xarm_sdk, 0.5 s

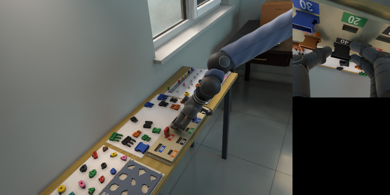R 693 -302 47, 56 -1 -83, -13 98 -11, 40, tips 0 -32 177, 15 28 178, -15 33 178. Base. Camera 304 387 691, 53 -66 -53, -83 -54 -16
arm.set_servo_cartesian([692.6, -301.9, 47.4, -172.4, 33.7, -168.0])
arm.set_gripper_position(225)
arm.move_thumb(0.0, -32.4, 176.7)
arm.move_index(15.2, 27.9, 177.9)
arm.move_middle(-15.2, 33.0, 177.9)
base.move(0.0, 0.0, 0.0)

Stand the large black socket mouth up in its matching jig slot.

arm.set_servo_cartesian([693.2, -302.1, 54.9, -172.5, 33.7, -168.0])
arm.set_gripper_position(265)
arm.move_thumb(0.0, -36.9, 176.9)
arm.move_index(15.2, 32.0, 177.9)
arm.move_middle(-15.2, 36.9, 178.1)
